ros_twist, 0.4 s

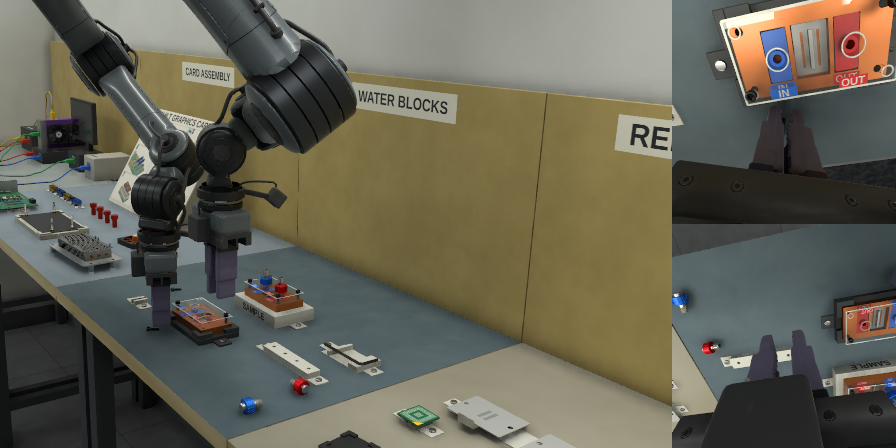R 247 -134 126, -1 0 -100, 0 100 0, 18. L 229 40 24, 0 0 -100, -36 -93 0, 9. Base. Camera -278 -1084 505, 59 76 -25, 79 -61 3

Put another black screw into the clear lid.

right_twist: {linear: {x: 0.000, y: 0.000, z: 0.000}, angular: {x: 0.00, y: 0.00, z: 0.00}}
right_gripper: {position: 0.018}
left_twist: {linear: {x: 0.000, y: 0.000, z: -0.025}, angular: {x: 0.00, y: 0.00, z: 0.00}}
left_gripper: {position: 0.009}
cmd_vel: {linear: {x: 0.000, y: 0.000}, angular: {z: 0.000}}
